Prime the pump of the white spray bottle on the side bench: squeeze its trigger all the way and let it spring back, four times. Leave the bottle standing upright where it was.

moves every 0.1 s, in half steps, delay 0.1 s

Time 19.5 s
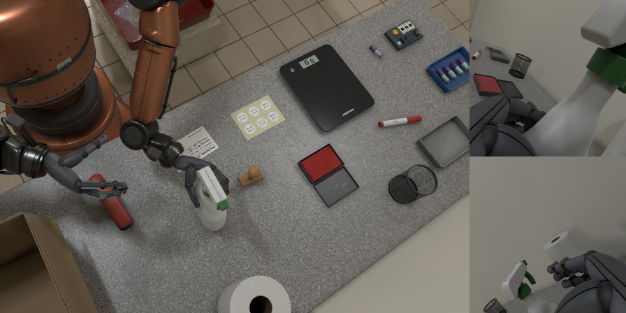C568 R468675308590507542542500409081t513490603i518589604m504590605r489590602e342655317 L518712302534524409406500465046t509491604i517434605m503431605r489430603e483652391

hold
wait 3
L498504499t502469493i499517497m500510499r500505499
Lt501489499i500506499m500504499r500502500
Lt500501500i500499500m500499500r500499500
Lt500503500i500497500m500497500r500497500
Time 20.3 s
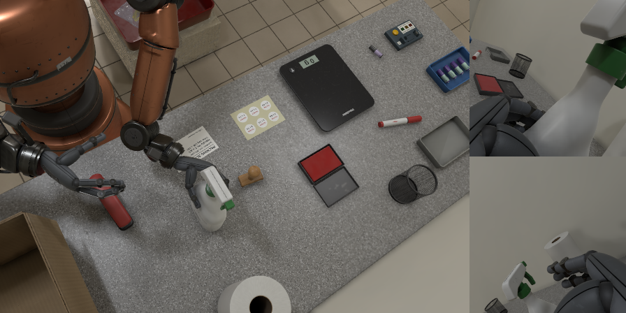C568 R468675308590507542542500409081t513490603i518589604m504590605r489590602e341655317 L518713303534524409406500465047t513491604i517433605m503430606r490431602e483653390

Lt500505500i500495500m500495500r500495500
Lt500516499i500486500m500484500r500487500
Lt500512499i500484499m500484499r500488500
Lt500507500i500492500m500492500r500493499
L500498504t500503501i500495500m500497500r500495499
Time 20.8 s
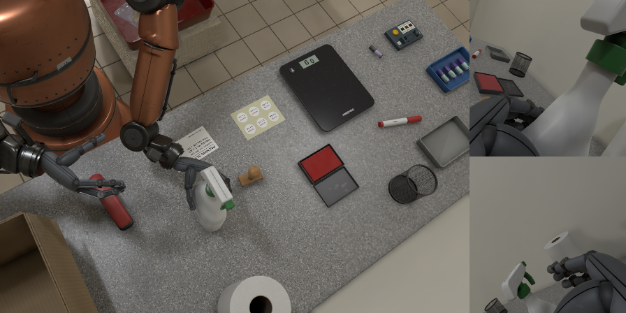C568 R468675308590507542542500409081t513490603i518589604m504590605r489590602e341655317 L518714302534524409406500465074t513504604i518419605m503416606r490419603e483653390

L496496514t500505499i500495499m500497500r500493500
L492492525t500505499e515492516
Re503490499 L486486544
L481476559
L475462572
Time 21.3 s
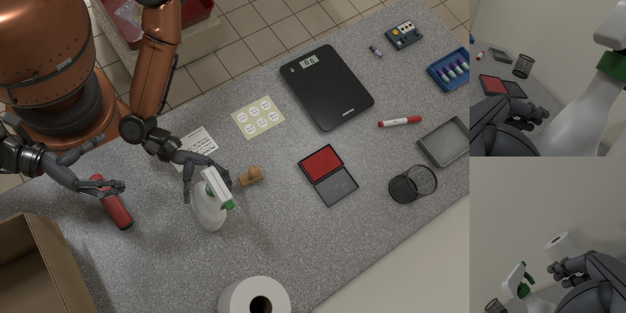C568 R468675308590507542542500409081t513490603i518589604m504590605r489590602e342655317 L516712308534524409406500465081t513510603i518414605m503411605r490410602e485651394

L471454579
L471444579
L474442574
L479450559
L486464540
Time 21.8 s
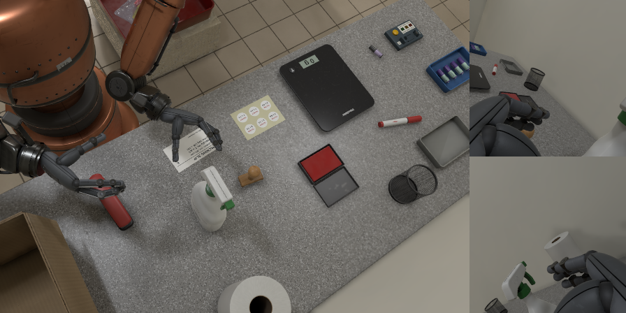C568 R468675308590507542543500409081t513490603i518589604m504590605r489590602e342654317 L509699328533524409406500465081t513511603i518414605m503411605r490410602e490634405

L492480521
hold
hold
hold
hold
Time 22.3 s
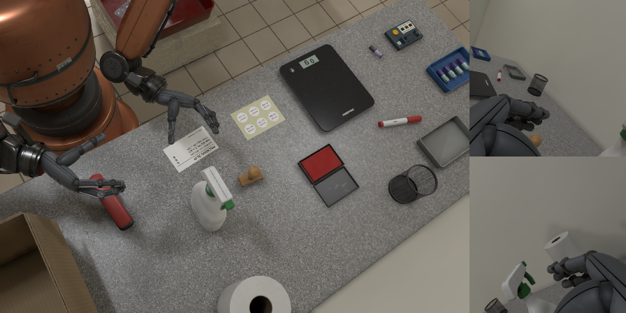C568 R468675308590507542542500409081t513490603i518589604m504590605r489590602e342654317 L507695333534524409406500465081t513511603i518414605m503411605r490410602e491629409

hold
hold
hold
hold
hold
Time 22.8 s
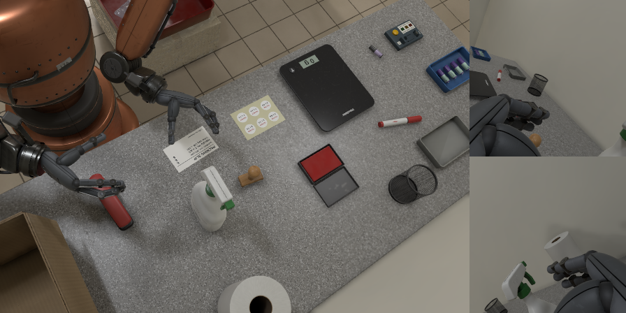C568 R468675308590507542542500409081t513490603i518589604m504590605r489590602e342654317 L507695333534524409406500465081t513511603i518414605m503411605r490410602e491629409

hold
hold
hold
hold
hold
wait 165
done
